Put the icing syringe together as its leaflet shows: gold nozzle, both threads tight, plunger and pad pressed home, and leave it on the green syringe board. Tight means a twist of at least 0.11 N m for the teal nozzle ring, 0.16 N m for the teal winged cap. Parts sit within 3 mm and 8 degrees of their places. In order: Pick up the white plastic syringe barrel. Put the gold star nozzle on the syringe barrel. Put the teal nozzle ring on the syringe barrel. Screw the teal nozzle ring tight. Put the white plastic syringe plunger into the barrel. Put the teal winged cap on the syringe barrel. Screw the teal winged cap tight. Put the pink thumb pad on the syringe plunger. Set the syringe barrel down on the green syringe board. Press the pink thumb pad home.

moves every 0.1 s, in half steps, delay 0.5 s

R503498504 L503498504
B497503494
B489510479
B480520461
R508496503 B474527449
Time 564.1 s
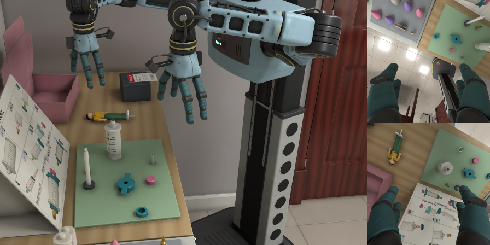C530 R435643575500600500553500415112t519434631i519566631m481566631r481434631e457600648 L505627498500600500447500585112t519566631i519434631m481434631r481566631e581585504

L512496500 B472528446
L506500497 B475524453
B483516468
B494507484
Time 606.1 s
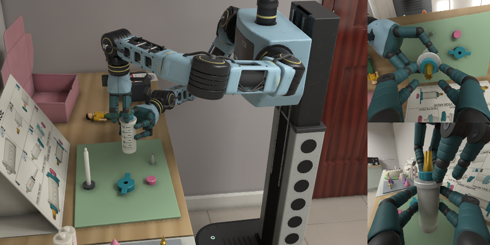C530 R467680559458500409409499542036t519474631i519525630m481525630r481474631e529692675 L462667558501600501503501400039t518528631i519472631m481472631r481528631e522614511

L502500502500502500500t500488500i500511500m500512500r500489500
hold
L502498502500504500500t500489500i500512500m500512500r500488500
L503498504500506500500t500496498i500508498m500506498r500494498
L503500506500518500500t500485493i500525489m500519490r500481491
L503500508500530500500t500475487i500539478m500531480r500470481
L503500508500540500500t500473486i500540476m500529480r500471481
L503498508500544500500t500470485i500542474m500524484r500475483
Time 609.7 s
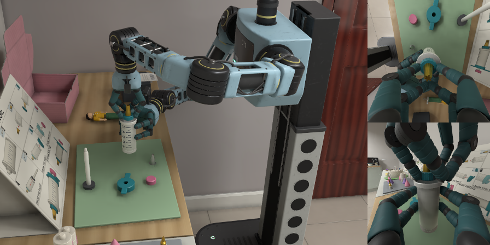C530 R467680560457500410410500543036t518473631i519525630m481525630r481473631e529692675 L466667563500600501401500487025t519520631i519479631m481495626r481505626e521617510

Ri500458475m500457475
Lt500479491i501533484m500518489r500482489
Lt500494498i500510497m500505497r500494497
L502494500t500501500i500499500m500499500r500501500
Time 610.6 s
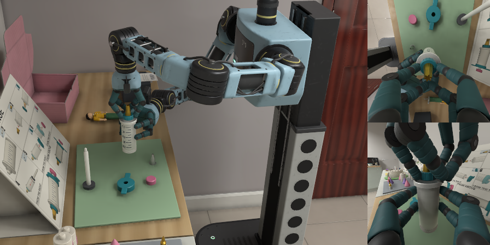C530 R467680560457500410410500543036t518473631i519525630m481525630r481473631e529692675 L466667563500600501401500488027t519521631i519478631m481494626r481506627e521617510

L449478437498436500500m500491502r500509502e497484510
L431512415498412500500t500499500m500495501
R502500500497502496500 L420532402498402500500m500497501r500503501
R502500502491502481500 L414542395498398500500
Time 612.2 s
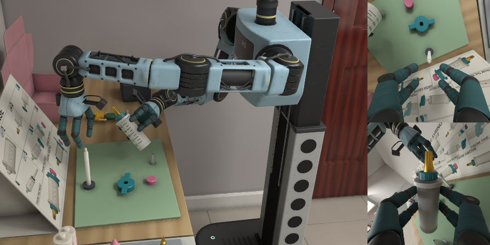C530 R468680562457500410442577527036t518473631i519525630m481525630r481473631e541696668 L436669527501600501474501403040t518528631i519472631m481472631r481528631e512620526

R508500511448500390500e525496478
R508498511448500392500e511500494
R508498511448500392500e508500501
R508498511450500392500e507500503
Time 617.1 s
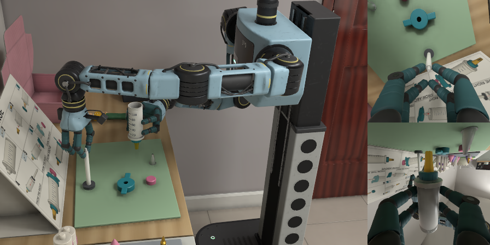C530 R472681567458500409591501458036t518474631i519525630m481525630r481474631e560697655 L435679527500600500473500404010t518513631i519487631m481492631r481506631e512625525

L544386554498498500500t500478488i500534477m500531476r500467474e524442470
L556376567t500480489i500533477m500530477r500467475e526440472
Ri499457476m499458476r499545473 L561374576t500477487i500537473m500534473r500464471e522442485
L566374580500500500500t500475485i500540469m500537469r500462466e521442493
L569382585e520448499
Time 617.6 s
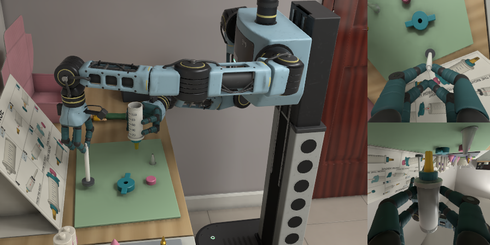C530 R472681567458500409591500458036t518474631i519525630m481525630r481474631e560696655 L436674527500600500474500403004t518510629i519490630m481495630r481504631e512622525

L576392594e517448506
L583406603500500498500
L588422609
L581442602e514456516
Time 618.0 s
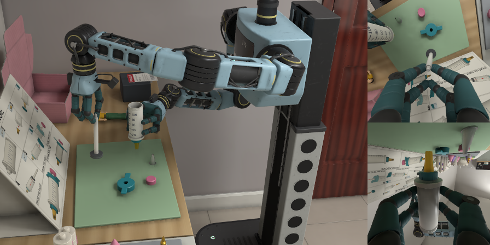C530 R472681567458500409591501458036t518474631i519525630m481525630r481474631e560697655 L443654537499600499475499403004t518510629i519490630m481495630r481504631e517612519

L566464584e512460516
L546482556
L525492531
hold
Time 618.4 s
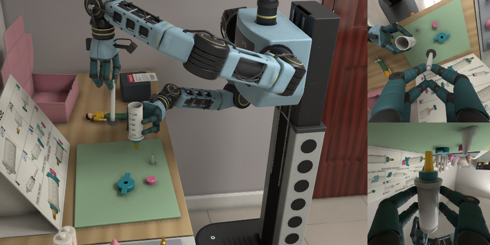C530 R472681567458500409591501458036t518474631i519525630m481525630r481474631e560697655 L456634554499600498475498403004t518510629i519490630m481495630r481504630e521601519

Lt500479489i500534476m500531476r500467474
Lt500485493i500527483m500524484r500474482
Lt500490496i500520489m500517489r500480488
Lm500518490
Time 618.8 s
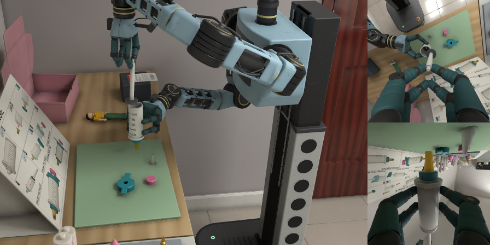C530 R472681567458500409591501458036t518474631i519525630m481525630r481474631e560697655 L466629566499600498475498403004t518510629i519490630m481495630r481504630e523596521

hold
hold
hold
hold
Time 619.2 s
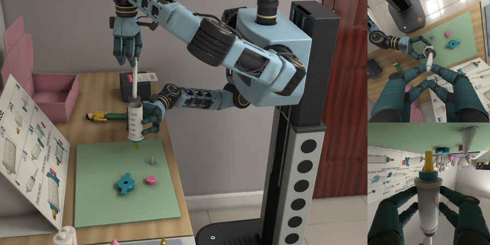C530 R472681567458500409591501458036t518474631i519525630m481525630r481474631e560697655 L467628567500600499475499403004t518510629i519490630m481495630r481504630e523596521

L502502502504502499500
L500508500508502497500
L500514500508500497500
L500522498
L500530500502500500500
L502538502
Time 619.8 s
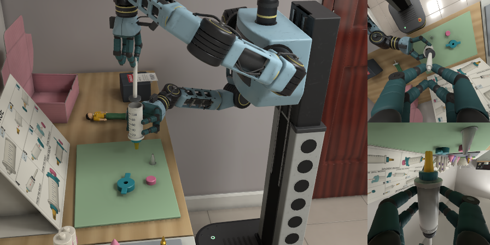C530 R472681567458500409591501458036t518474631i519525630m481525630r481474631e560697655 L467628567500600499475499403005t518511630i519490630m481494630r481504630e523596521

L502550502
L502564502
L502580500e497530480
L502590500e497532480
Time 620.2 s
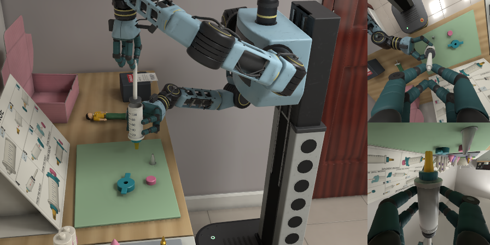C530 R472681567458500409591501458036t518474631i519525630m481525630r481474631e560697655 L467631567501600502475503403005t518511630i519490630m481494630r481504630e523598519

L502590500t500487495i500522488m500521488r500478487e497532482
L502582502t500484492i500527484m500525484r500474483
L502564502t500481490i500530480m500528480r500471479
L502546502t500478488i500534477m500532477r500468475
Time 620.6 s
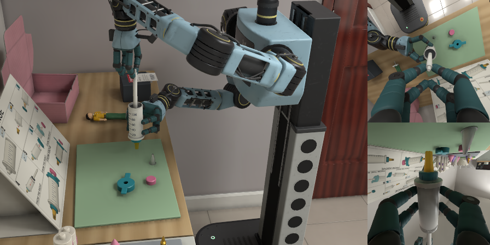C530 R472681567458500409591501458036t518474631i519525630m481525630r481474631e560697655 L467638567501600503474503403005t518511630i519490630m481494630r481504630e522601517

L502532500t500480489i500533478m500531478r500469476
L502524502t500486494i500525486m500523486r500476485
Ri499457477m499458477r499545472 L502520502t500489496i500520490m500518490r500481489
L502522502t500486494i500524486m500522486r500477485
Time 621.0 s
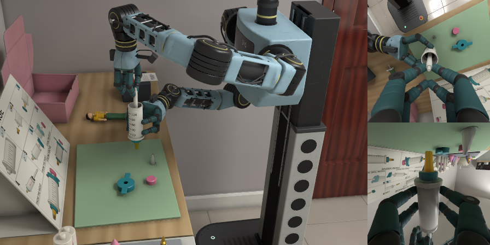C530 R472681567458500409591501458036t518474631i519525630m481525630r481474631e560697655 L466653567501600502474503403005t518511630i519490630m481494630r481504630e522607514

L502524502t500483492i500528482m500526483r500473481
L502524502t500480490i500532479m500530479r500469477
Rt500530486i500456475m500456475r500544475 Lt500478488i500535475m500533475r500466473
R500488502498500500500 Lt500475485i500537472m500536471r500463469
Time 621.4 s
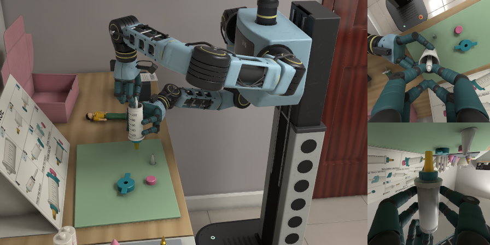C530 R472681567458500409591501458036t519474631i519526630m481525630r481474631e560697655 L466660567501600503474503403004t518511629i519490630m481494630r481504630e521610513

Lt500474484i500538470m500537469r500462467
Rt500528488r500541477 Lt501480487i500531475
hold
R498496502 Lt501503504i500496504m500502501r500501501
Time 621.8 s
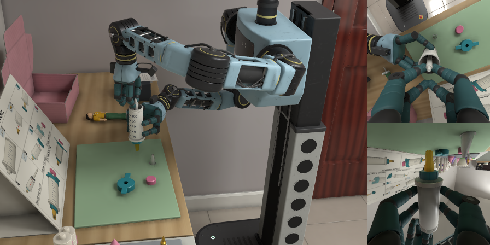C530 R472682567458501409591500458036t519474630i519526631m481526631r481474631e560697655 L466662567501600503474503403004t518511629i519491630m481494630r481504630e521610513

L506504499t500503504
L506500499i500498503
L506496501t500504502i500500502
L506492501t500497498i500506497m500512494r500487493
L506490501t501485492i500522486m500527482r500471481
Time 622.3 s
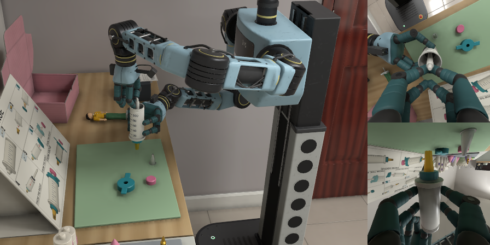C530 R472681567458500409591501458036t519475630i519527631m481528631r481476630e560697655 L466663567501600503474503403000t518506627i519497627m481494630r481504630e521611513

Lt501475484i500534472m500539468r500460467
L504494499t501475483i500535470m500539466r500459465
hold
hold
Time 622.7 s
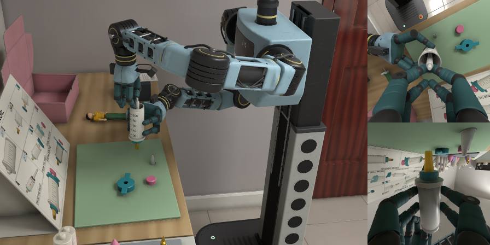C530 R472681566458500409591501458036t519475630i519527631m481528631r481476630e560697655 L466662567501600503474503403000t518507630i519495630m481493632r481507632e521611513

Lt500476484
hold
hold
L506494501
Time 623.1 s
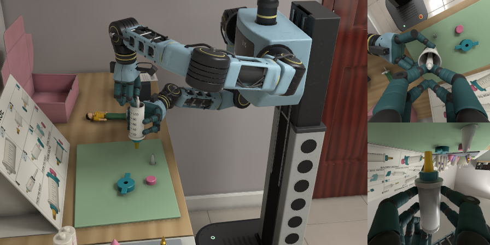C530 R472680566458499409591502458036t518475630i519527631m481528631r481476630e560697655 L466661567501600503474503403000t518506629i519496629m481495631r481504631e521610513

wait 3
L504494501t501477485i500534471m500538467r500461466
Lt501486491i500524482m500527479r500472479
Lt501506500i500498498m500501496r500499496
L506494501t500520502i500478502m500479500r500521500
Lt500521503i500476503m500478502r500523501
Lt500521503i500474503m500480502
Lt500517502i500477502
Lt500515501i500485501
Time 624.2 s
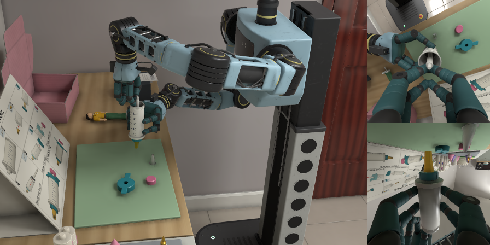C530 R472680566458499409591502458036t518475630i519527631m481528631r481476630e560697655 L466661567501600503474503403000t518506629i519496629m481495630r481505631e521610513

Rm500454474 Lt500513501i500497500
Lt500512501i500503500
Li500505500
Lt500512501i500501500m500498500r500503500
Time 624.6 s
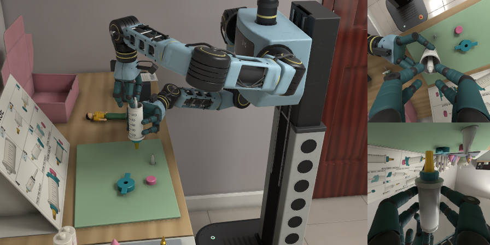C530 R472681567458500409591501458036t519475630i519527631m481527631r481475631e560697655 L467660567501600503474503403024t518521630i519481630m481476631r481524631e521610513

L500482498t501517500i500495500m500493500r500508500
L499456496t501518500r500507500e503478508
L486438486500486500500t500506500
L467436466500464500500t500494500
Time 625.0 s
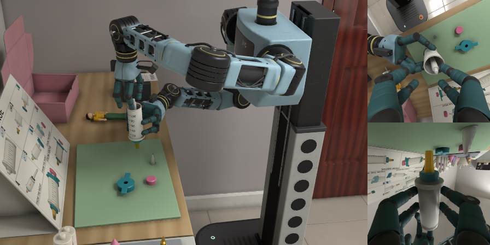C530 R472681566458501409591500458036t519475630i519527631m481527631r481475631e560697654 L467660567501600503474503403043t518529630i519469631m481472631r481528631e521610513

L449462442500438500500t499491500
L442494421500416498500t500493500
L457534413498400498500e506510485
L485570411498392498500
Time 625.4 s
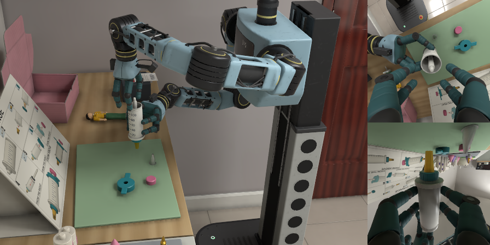C530 R472680567458500409591500458036t519475630i519527631m481527631r481475631e560697655 L466658567501600503474503403060t519543631i519467631m481467631r481533631e521609513

L512594415496390501500
L529610419496392501500
L535616422496392501500e540538440
L537618422498392498500e541536446
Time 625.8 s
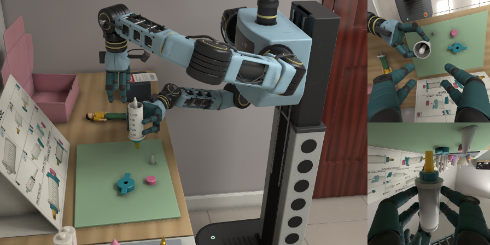C530 R472681567458500409591500458036t519475630i519527631m481527631r481475631e560697655 L458651557501600504510503401055t519536631i519465631m481465631r481535631e522607514

L538618424498392498500e540536452
L538616426498394498500e537538458
L532606439498412498500e528536470
L522592458498442500500e512532484
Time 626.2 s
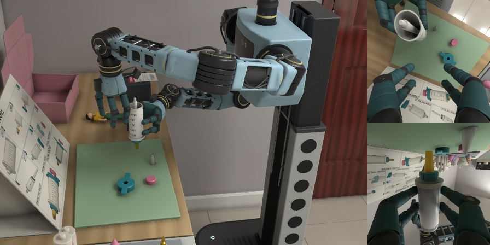C530 R472681567458500409591500458036t519475630i519527631m481527631r481475631e560697655 L458664544500600502561502421054t519535631i519465631m481465631r481535631e526611507

L513566480498470500500
L505536495
Ri499455474m499455473r499543476
L502502502
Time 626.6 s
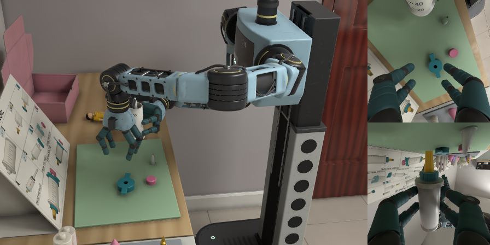C530 R472681567458500409591500458036t519475630i519527631m481527631r481475631e560696655 L464684531500600501596500471054t519535631i519465631m481465631r481535631e533617498

hold
hold
hold
hold
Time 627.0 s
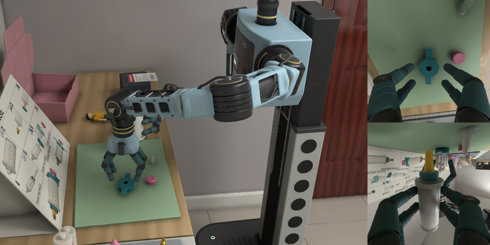C530 R472681566458500409591500458036t519475630i519527631m481527631r481475631e560697655 L467697525500600500600500497054t519535631i519465631m481465631r481535631e534621496

L500498502
L498496502
hold
hold
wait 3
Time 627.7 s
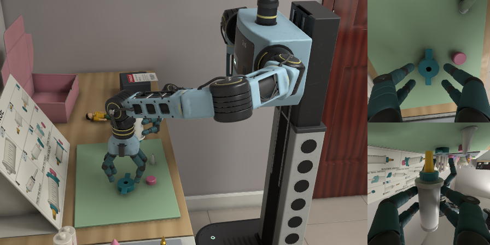C530 R472681567458500409591500458036t519475630i519527631m481527631r481475631e560697655 L467698525500600500600500497054t519535631i519465631m481465631r481535631e534621496

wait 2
L505508503t500498500i500504500m500504500r500496500
L505518505t500492499i500512498m500512498r500488498
L505530505t500497500i500505500m500505500r500495500
L503536504i500499500m500499500r500501500
L503536504t500502501i500495501
L503528504r500504500
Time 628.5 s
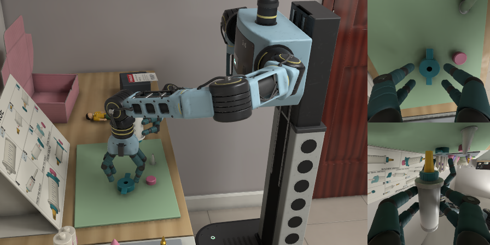C530 R472681567458500409591500458036t519475630i519527631m481527631r481475631e560697655 L466698525500600500600500497053t519535631i519466631m481465631r481534631e534621496

hold
L502506502
hold
hold
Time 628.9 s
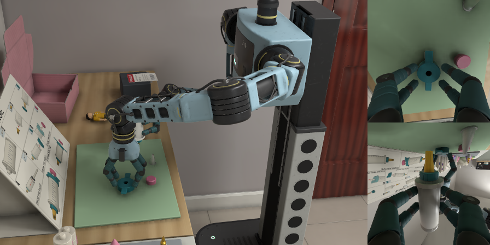C530 R472681567458500409591500458036t519475630i519527631m481527631r481475631e560697655 L467702526500600500600500497045t519531631i519470631m481470631r481530631e533623496

hold
Lt500488500i500512500m500512500r500488500
hold
L502498502500502500500t500487500i500512500m500512500r500488500
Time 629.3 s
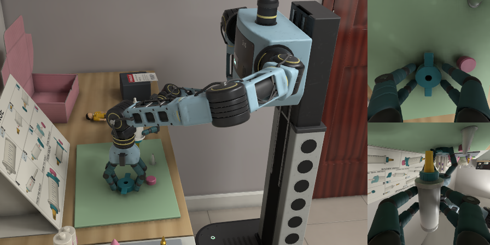C530 R472681567458500409591500458036t519475630i519527631m481527631r481475631e560697655 L467705526500600500600500497048t519532631i519468631m481468631r481532631e533625497

L500494502t500495498i500507498m500507498r500494498
L501472504t500485494i500523491m500523491r500478492
L499444508500496500500t499476488i500537481m500537481r500465482
L493410525500478500500t499474488i500540479m500539479r500462480e499462506
L486386546500456500500i500538479e488452518
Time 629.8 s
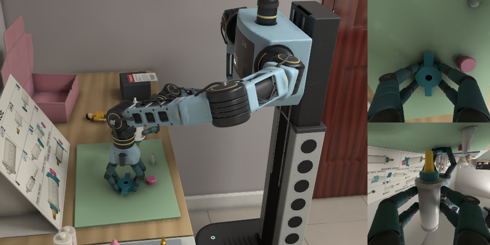C530 R472681567458500409591500458036t519475630i519527631m481527631r481475631e560697655 L467705526500600500600500497035t519525632i519474632m481474632r481526631e533625497

L479370566500440500500e476444532
L476364576500432498500e470440543
L475360580500428498500
L475360580500426498500
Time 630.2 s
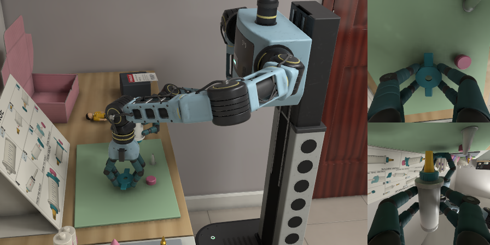C530 R472681566458500409591500458036t519475630i519527631m481527631r481475631e560697655 L467700526500600500600500498030t519523630i519476631m481476631r481523631e533624496

L477360582500426500500
L486366585502424500500
L519390590502422500500e491444548
L554422593500422498500e506448529
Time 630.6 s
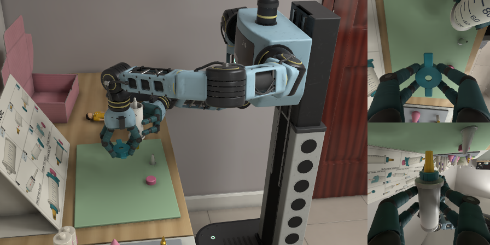C530 R472681567458500409591500458036t519475630i519527631m481527631r481475631e560697655 L463679536500600500595500531030t519522630i519476631m481476631r481523630e531615500

L572462579500436498500e516460510
L567490559500452498500
L543504532
L522506515502488500500
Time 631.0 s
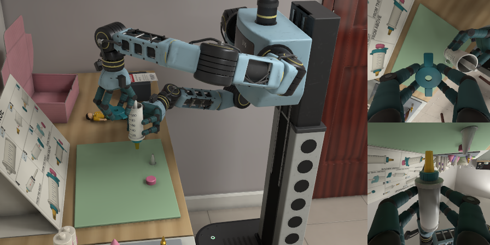C530 R472681567458500409591500458036t519475630i519527631m481527631r481475631e560697655 L459656550500600501573499568030t519522630i519476631m481476631r481523630e526605510

hold
hold
hold
hold
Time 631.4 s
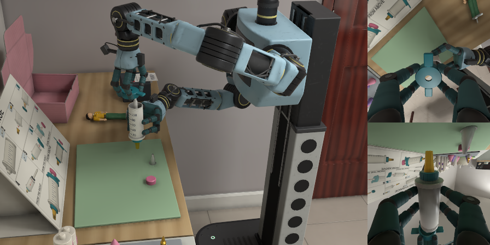C530 R472681567458500409591500458036t519475630i519527631m481527631r481475631e560697655 L470650563501600501544499590030t519522630i519476631m481476631r481523630e528597513

hold
hold
L502500502
Rt500527489i499455474m499455473r499543476 L502500502
Ri499455474m499455473r499543476
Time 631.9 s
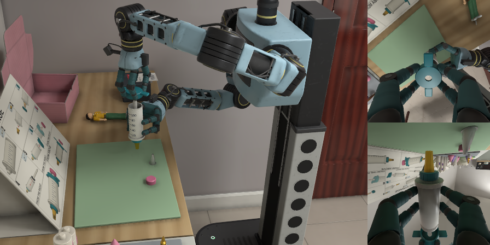C530 R472681567458500409591500458036t519475630i519527631m481527631r481475631e560697655 L471650563501600502542498591030t519522630i519476631m481476631r481523630e528597512

Ri499455474m499455473r499543476
Ri499455474m499455473r499543476
Ri499455474m499455473r499543476 Lt499476490m500539479
Ri499455474m499455473r499543476
Ri499455474m499455473r499543476
Ri499455474m499455473r499543476
Ri499455474m499455473r499543476
Ri499455474m499455473r499543476
Ri499455474m499455473r499543476
Ri499455474m499455473r499543476
Ri499455474m499455473r499543476
Ri499455474m499455473r499543476
Ri499455474m499455473r499543476 L502502502
Ri499455474m499455473r499543476 L503504504
Ri499455474m499455473r499543476 L503512504500500498500
Ri499455474m499455473r499543476 L503518504
Ri499455474m499455473r499543476 L503526504
Ri499455474m499455473r499543476 L503532504
Ri499455474m499455473r499543476 L502532502
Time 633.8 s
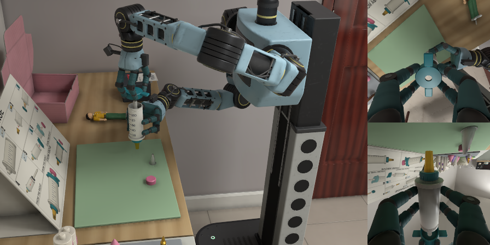C530 R472681567458500409591500458036t519475630i519527631m481527631r481475631e560697655 L471651563501600502542498591030t519522630i519476631m481476631r481523630e528598512

Ri499455473m499455472r499543475 L502524502
Ri499455473m499455472r499543475 L502514502
Ri499455474m499455473r499543476 L502510502
Ri499455474m499455473r499543476 L502508502
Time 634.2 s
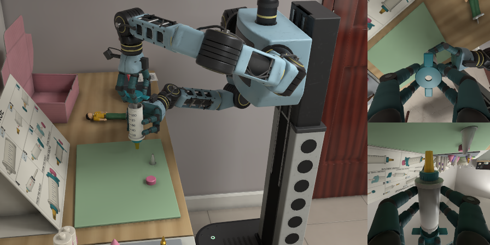C530 R472681567458500409591500458036t519475630i519527631m481527631r481475631e560697655 L471655564502600502542498591030t519522630i519476631m481476631r481523630e527599512

Ri499455474m499455473r499543476 L502510502
Ri499455474m499455473r499543476 L502510502
Ri499455474m499455473r499543476 L502514502
Ri499455474m499455473r499543476 L504516501500514500500
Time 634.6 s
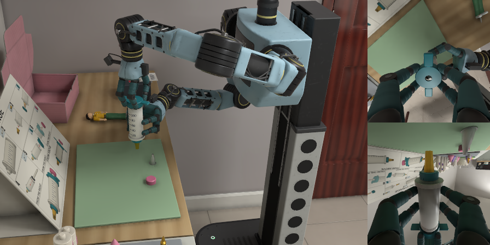C530 R472681567458500409591500458036t519475630i519527631m481527631r481475631e560697655 L471658564502600502542498591030t519522630i519476631m481476631r481523630e527601511

Ri499455474m499455473r499543476 L504514501500540502500
Ri499455474m499455473r499543476 L502510502500558502500e498506498
Ri499455474m499455473r499543476 L502502500500560502500
Ri499455474m499455473r499543476 L502500500498554502500
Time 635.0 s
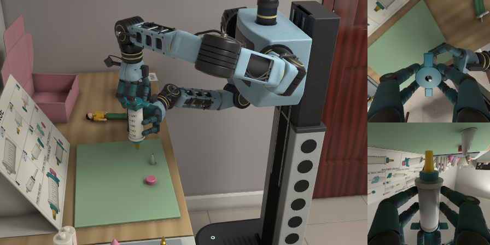C530 R472681567458500409591500458036t519475630i519527631m481527631r481475631e560697655 L471659564501600502542498591030t519522630i519477631m481476631r481523630e527601511

Ri499455474m499455473r499543476 L502500500498548502500t499477491i501538479m501538478r501463480
Ri499455474m499455473r499543476 L500500500498546502500
Ri499455474m499455473r499543476 L500500500500546500500
Ri499455474m499455473r499543476 L500500500500564502500
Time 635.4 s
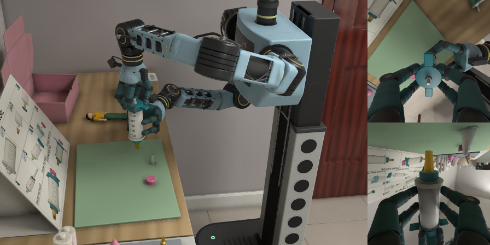C530 R472681566458500409591500458036t519475630i519527631m481527631r481475631e560697655 L471661564501600502564498577030t519523630i519477631m481476631r481523630e526602511

Ri499455473m499455472r499543475 L502500500500592502500e497512496
Ri499455473m499455472r499543475 L502502500501618504500
Rt500527490i499455474m499455473r499543476 L502500500500632502500
Ri499455474m499455473r499543476 L502502500500638502500e495516497
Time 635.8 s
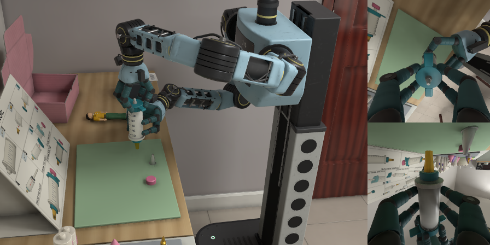C530 R472681566458500409591500458036t519475630i519527631m481527631r481475631e560697655 L471661564501600501580498560030t520523630i519477631m481477630r481523630e526603511

Ri499455474m499455473r499543476 L502502500500640502500
Ri499455473m499455472r499543475 L502502500501640504500
Ri499455473m499455472r499543475 L502500500501640504500e495516497
Ri499455473m499455472r498543475 L502500500500640502500
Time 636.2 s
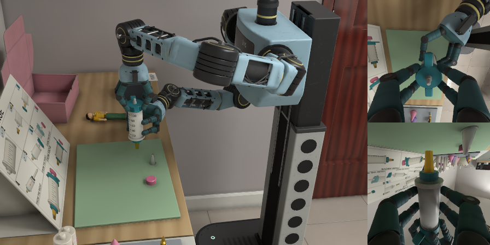C530 R472681566458500409591500458036t519475630i519527631m481527631r481475631e560697655 L471661564501600502599499511030t520523630i519477631m481477630r481523630e526605510

Ri499455474m499455472r498543475 L502500500498640502500
Ri499455474m499455472r498543475 L502502500498640502500e494516501
Ri499455473m499455472r498543475 L502502500498640502500
Ri499455473m499455472r498543475 L502502500500640502500e496512501
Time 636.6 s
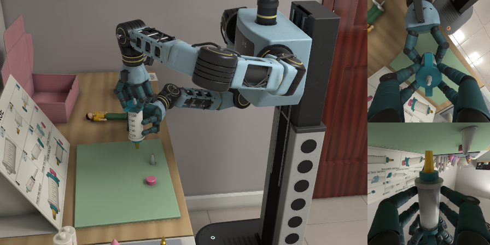C530 R472681566458500409591500458036t519475630i519527631m481527631r481475631e560697655 L471661564500600502577501437030t520523630i519477631m481477630r481523630e525608509

Ri498455474m499455472r498543475 L502500498500640502500i501538479m501538479r501463480
Ri498455474m499455472r498543475 L502500498500640502500i501538479m501538479r501463480
Ri498455474m499455472r498543475 L502502500499638504500i501538479m501538479r501463480e496512501
Ri498455474m499455472r498543475 L502502500499638504500i501538479m501538479r501463480
